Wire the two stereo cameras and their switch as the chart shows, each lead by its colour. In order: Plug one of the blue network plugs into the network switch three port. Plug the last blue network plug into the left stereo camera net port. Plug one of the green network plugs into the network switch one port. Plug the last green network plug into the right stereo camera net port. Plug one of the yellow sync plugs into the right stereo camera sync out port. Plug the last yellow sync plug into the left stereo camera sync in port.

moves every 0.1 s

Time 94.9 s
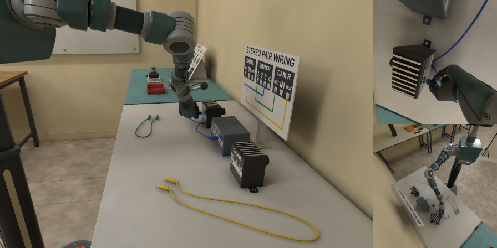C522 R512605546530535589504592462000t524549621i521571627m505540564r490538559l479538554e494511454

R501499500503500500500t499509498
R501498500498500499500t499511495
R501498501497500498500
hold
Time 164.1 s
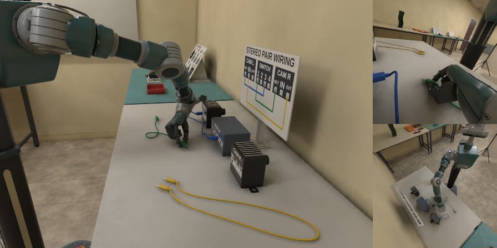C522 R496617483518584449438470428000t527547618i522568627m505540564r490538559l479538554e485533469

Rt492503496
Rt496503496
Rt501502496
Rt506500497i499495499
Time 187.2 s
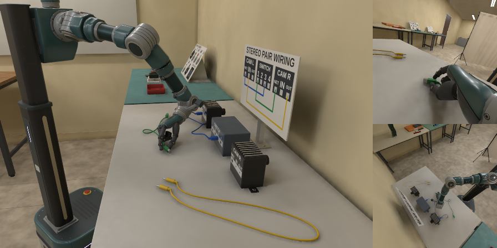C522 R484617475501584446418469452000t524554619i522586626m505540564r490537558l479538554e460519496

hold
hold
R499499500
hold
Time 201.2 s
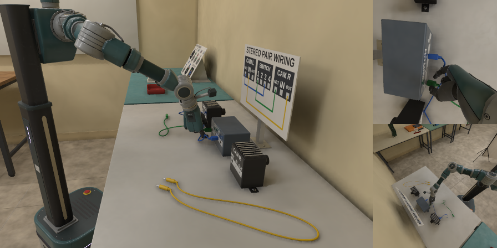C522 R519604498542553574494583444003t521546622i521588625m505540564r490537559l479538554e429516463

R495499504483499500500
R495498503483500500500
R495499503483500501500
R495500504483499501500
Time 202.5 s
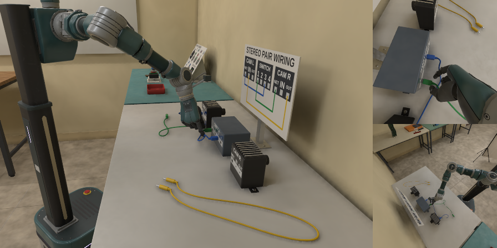C522 R516605498540581542494548413002t520547621i521588625m505540564r490537559l479538554e438507469

R498500500t501505498
Rt501504498
Rt501502499
Rt500500499
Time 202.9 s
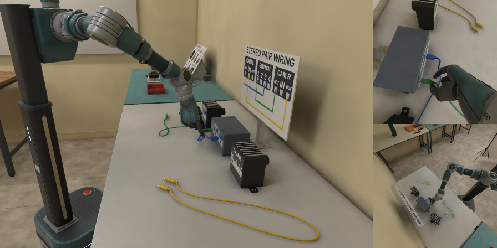C522 R516605499540581542495548413000t521550620i521588625m505540564r490537559l479538554e438507469

Rt500498501
Rt500496502
R499499499t500496502
Rt500496502
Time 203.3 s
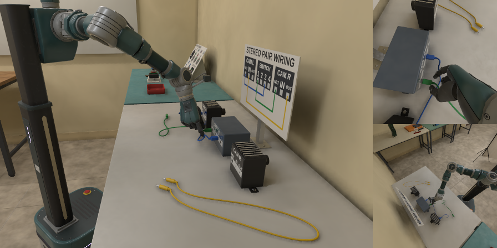C522 R516605498540581542494548413002t521547621i521588625m505540564r490537559l479538554e438507469

hold
Rt500500501
hold
Rt502511495i500485500
hold
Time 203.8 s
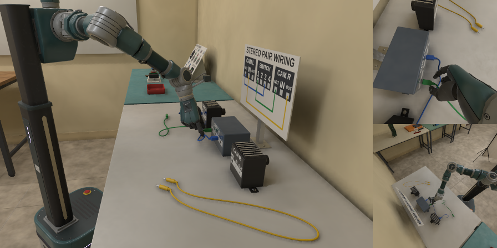C522 R516605498540581542494548413003t521545623i521587625m505540564r490537559l479538554e438507469

Rt502512493i500487500
Rt502512492i500493500
Rt502514490i500489499
Rt502513491
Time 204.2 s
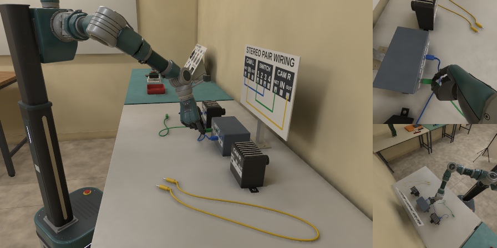C522 R516605498540581542494548413000t522557616i521575626m505540564r490537559l479538554e438507469

Rt502510493
Rt503508495
Rt504506497
Rt503505499
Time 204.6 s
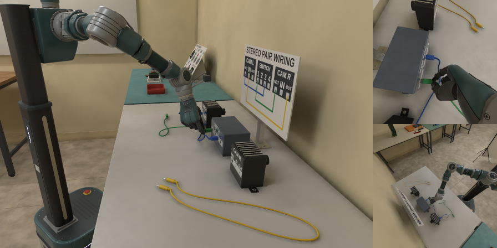C522 R516605498540581542494548413000t521557616i521574626m505540564r490537559l479538554e438507469

hold
hold
hold
R504500503
R507500504
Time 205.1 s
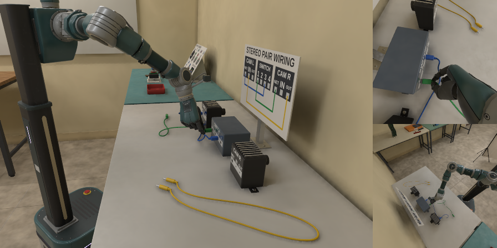C522 R516605498540581542494548413000t521558617i521574626m505540564r490537559l479538554e438507469

R510499505t502497500
R512499505t504495500
R512500505t507493501
R510500505500499499500t512493501
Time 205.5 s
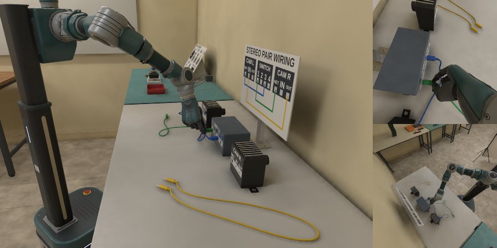C522 R518605498540582542493548413000t519554617i520572626m505540564r490537559l479538554e440508470

Rt512495502
Rt512499501
R508499505
R508499505
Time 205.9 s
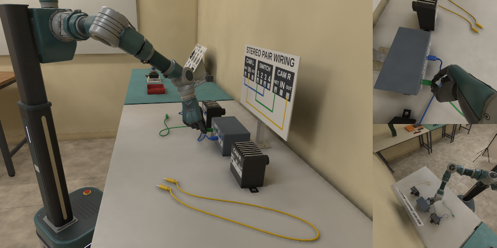C522 R518605498539582541493548412000t520553617i520570626m505540564r490537559l479538554e440508471

R505499504
R502499504
R501499504
R502499504
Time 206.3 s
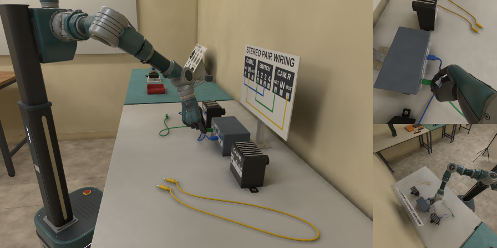C522 R517605498540582541494548412000t522554617i521571626m505540564r490537559l479538554e440507470

Rt500503500
R503499503t500505500
Rt500506499
Rt502506499
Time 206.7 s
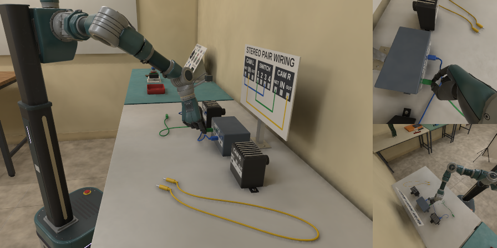C522 R517605498540582542494548412000t521556618i521572626m505540564r490537559l479538554e439507470

Rt503505498
Rt505503498
Rt506498499i500508500
Rt507494500i500516500
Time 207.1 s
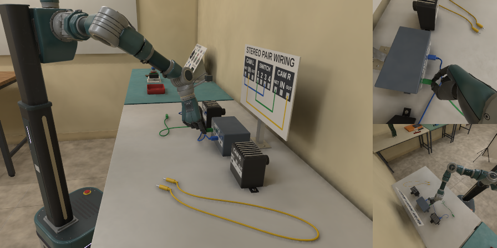C522 R517605499540582542494548412000t521556617i521576626m505540564r490537559l479538554e439507470

Rt506492501i499518500
R502499502t505490503i500513499
Rt504490504i500501500
Rt503495503i500496500
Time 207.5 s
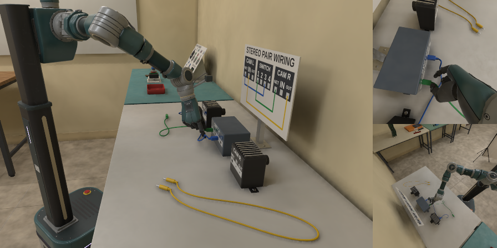C522 R517605498540582542494548412000t522551618i521590626m505540564r490537559l479538554e439507470

Rt503501501i500495500
Rt501505500i500497500
Rt500507499
Rt499505500
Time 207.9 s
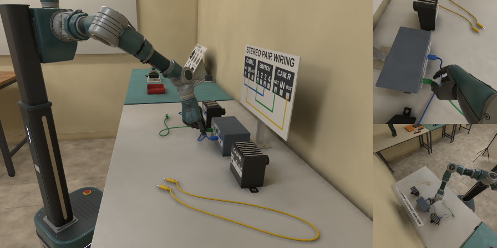C522 R517605499540582542494548412000t520557618i520586626m505540564r490537559l479538554e439507470

Rt498502500
Rt498498501
Rt499495501
R499499501t499492501
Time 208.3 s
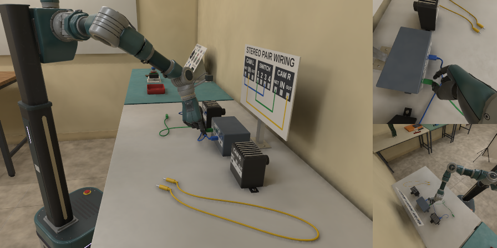C522 R518605499540582542494548412000t518556618i520586626m505540564r490537559l479538554e439507470

R494489499t499490502
R488479497t500491502e483499487
R481472497t507498501e475496483
R476471500t507504499e475496484
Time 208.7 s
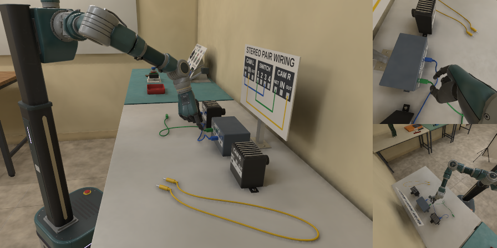C522 R514598498540581542495548412001t519547620i520586626m505540564r490537559l479538554e433506465

R471475506t505506499
R470480513i500501499
R474486516
R480490514
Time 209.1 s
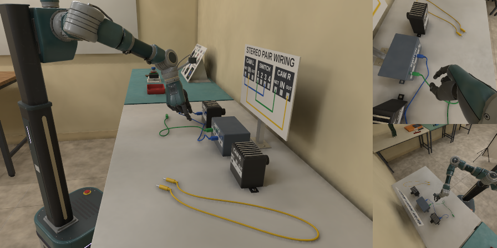C522 R501589502540581542495548412000t524553619i521587625m505540564r490537559l479538554e424504460

R488495508
R495498503
hold
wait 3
R500500502
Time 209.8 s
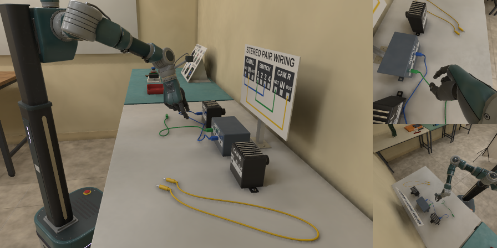C522 R499588504540581542495548412000t524553619i521587625m505540564r490537559l479538554e423503460

hold
hold
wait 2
R499499501
R499499502 B499499500
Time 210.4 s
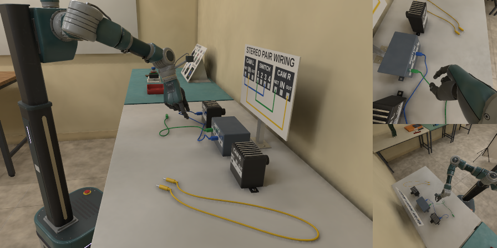C522 R500588504540581542495548412000t524553619i521587625m505540564r490537559l479538554e423503460

R498499503
R498500503 B498498500
R499500503 B498498500
R499500504 B498497500
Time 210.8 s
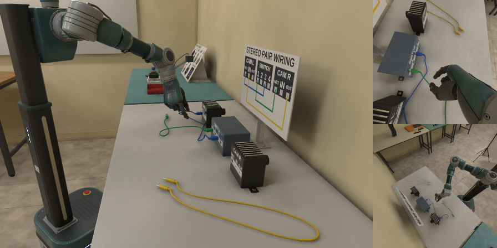C522 R499588504540581542495548412000t524553619i521587625m505540564r490537559l479538554e423503459

R499499504 B498497500
R498499506 B497497500
R498500506e501504500 B496496500
R498500506 B496496500
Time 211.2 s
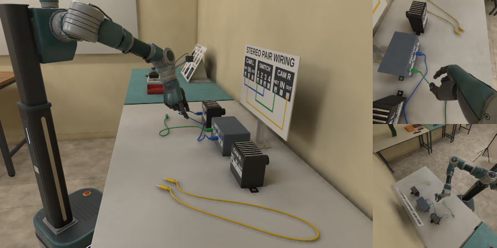C522 R499588504540581542495548412000t524553619i521587625m505540564r490537559l479538554e425504458

R498499506 B496495500
R498499508 B496495500
R498500509 B495494500
R498500509 B495494500
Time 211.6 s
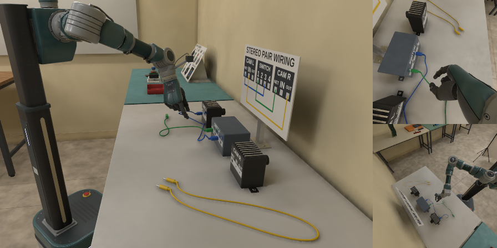C522 R499588504540581542495548412000t524553619i521587625m505540564r490537559l479538554e426504456

R498499509 B494494500
R498499509 B494494500
R497499510 B494493500
R497500511 B494492500
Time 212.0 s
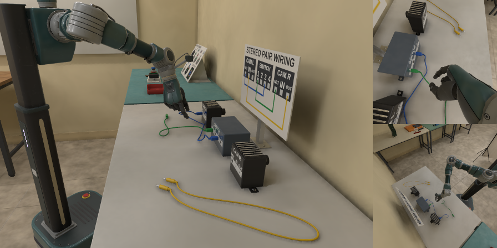C522 R499588504540581542495548412000t524553619i521587625m505540564r490537559l479538554e429505453

R498500512 B493492500
R498500512 B492492500
R497499511 B492492500
R496499512 B492491500
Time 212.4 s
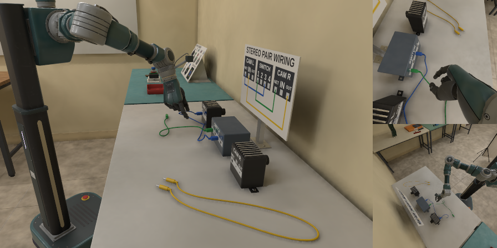C522 R499588504540581542495548412000t524553619i521587625m505540564r490537559l479538554e432505450

R497499513 B492490500
R498499514 B492490500
R498500514 B491490499
R496500514 B491490499
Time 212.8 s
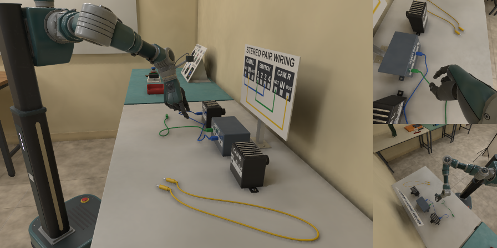C522 R500588504540582542495548412000t524553619i521587625m505540564r490537559l479538554e437506447

R496499514 B490490500
R496499515 B490489500
R496500516 B490489500
R496500515 B490489500
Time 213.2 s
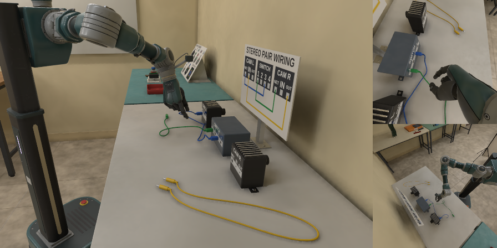C522 R499588504540581542495548412000t524553619i521587625m505540564r490537559l479538554e441506443

R497500515 B490489500
R496499516 B490488500
R496499517 B490487500
R497499517 B489487500
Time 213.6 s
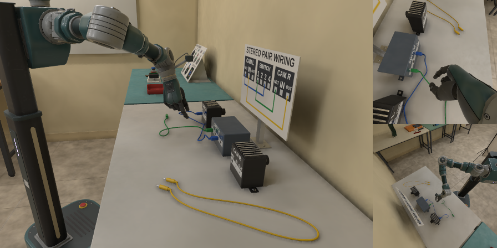C522 R499588504540581542495548412000t524553619i521587625m505540564r490537559l479538554e447507440

R497500517 B489488500
R496499517 B488488500
R495499518 B488487500
R495499517 B488487500
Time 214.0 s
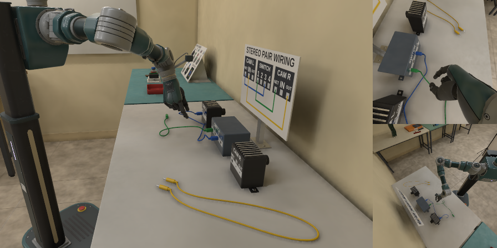C522 R499588504540581542495548412000t524553619i521587625m505540564r490537559l479538554e453508438

R496500517 B489487499
R496499518 B489487499
R496499518 B488486500
R496500518 B488486500
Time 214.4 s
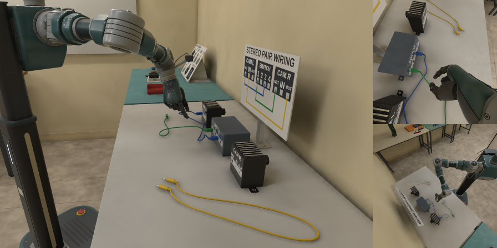C522 R499588504540582542494548412000t524553619i521587625m505540564r490537559l479538554e458510435

R496500518 B488486500
R496499518 B488487500
R495499518 B488487500
R495499518 B488487500
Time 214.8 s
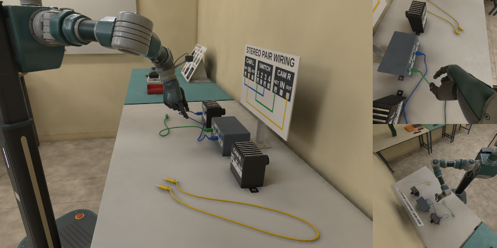C522 R499588504540582542495548412000t524553619i521587625m505540564r490537559l479538554e464511434

R496499518 B488486500
R496499518 B487486500
R496499518 B488486499
R495499518e510499515 B488486499
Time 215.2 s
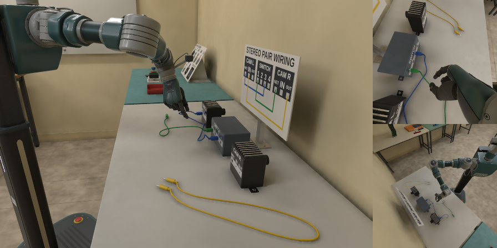C522 R499588504540582542494548412000t524553619i521587625m505540564r490537559l479538554e469512432

R495499518 B488486500
R496499519 B488487500
R495500517 B488487500
R496499518 B488487500
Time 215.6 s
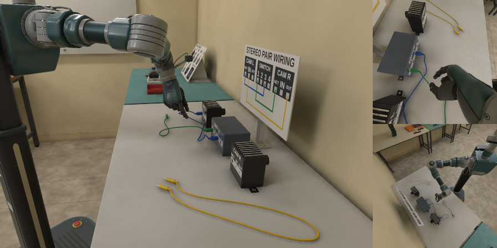C522 R499588504540582542494548412000t524553619i521587625m505540564r490537559l479538554e474512432

R496499517 B488486500
R496499517 B488487500
R496499517 B488487500
R495499517 B488487500
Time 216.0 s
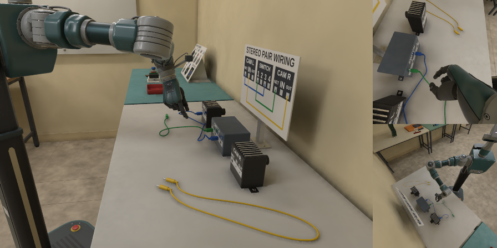C522 R499588504540582541494547412000t524553619i521587625m505540564r490537559l479538554e478513431

R495499517 B489487500
R496499517 B489487500
R497499517 B489488500
R496499516 B489488500
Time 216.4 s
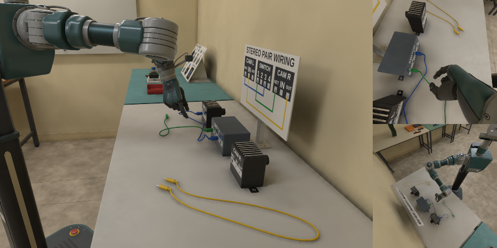C522 R499588504540582542494548412000t524553619i521587625m505540564r490537559l479538554e481514431

R495499515 B490488499
R496500515 B490488499
R496500515 B490488500
R496499515e503497514 B490489500
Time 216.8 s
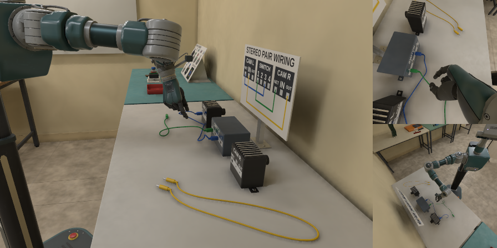C522 R499588504540582541494547412000t524553619i521587625m505540564r490537559l479538554e484515431

R496498515 B490489500
R496499515 B490489500
R496499514 B490489500
R497500512 B491490500
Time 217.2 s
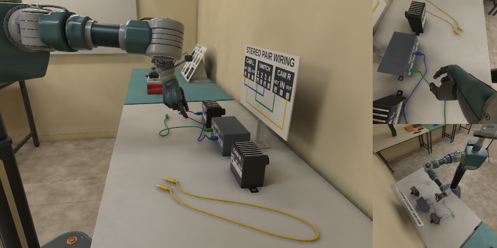C522 R499588504540582541494547412000t524553619i521587625m505540564r490537559l479538554e486514431

R496499512 B491491500
R496499513 B492491500
R497499513 B492491500
R497499511 B492491500
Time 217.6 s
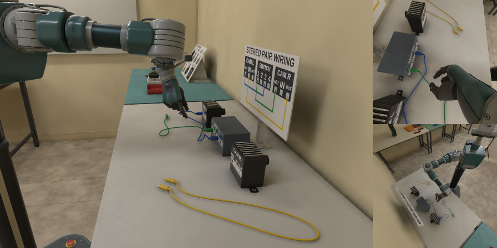C522 R499588504540582541494547412000t524553619i521587625m505540564r490537559l479538554e487515432

R497499510 B492491500
R496499510 B493491500
R497500510 B493492500
R497500510 B494493500
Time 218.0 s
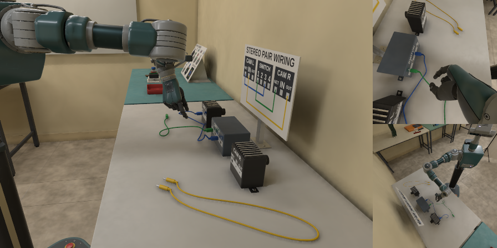C522 R499588504540582541494547412000t524553619i521587625m505540564r490537559l479538554e488515431

R497499509 B494493500
R497498509 B494493500
R498499508 B494494500
R497499507 B495495499
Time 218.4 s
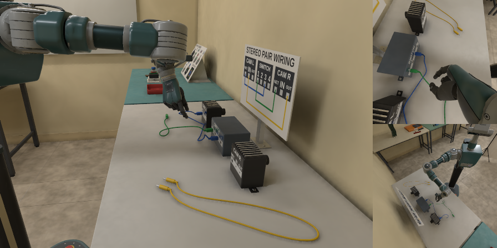C522 R499588504540582541494547412000t524553619i521587625m505540564r490537559l479538554e488516431

R497499507 B495495499
R497499507 B496495500
R498499506 B496495501
R498500505 B496496500
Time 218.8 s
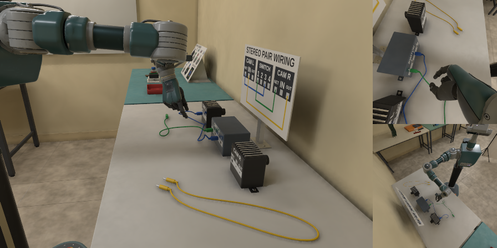C522 R499588504540582541494547412000t524553619i521587625m505540564r490537559l479538554e488516431

R498500505 B496496500
R498499504 B497497500
R498499503 B498497500
R498499503 B498498500
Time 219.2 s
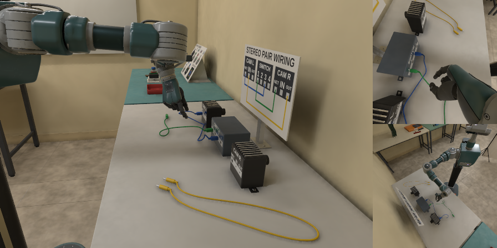C522 R499588504540582541494548412000t524553619i521587625m505540564r490537559l479538554e488516431

R498499503 B499498500
B499499500
B499499500
hold
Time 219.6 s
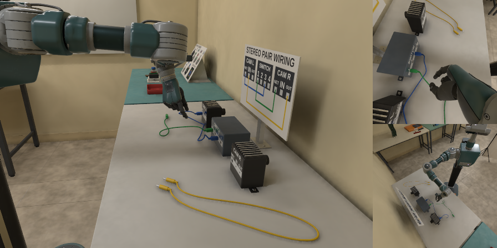C522 R499588504540582541494547412000t524553619i521587625m505540564r490537559l479538554e488516431

R498499500
hold
hold
R495501505498496500500
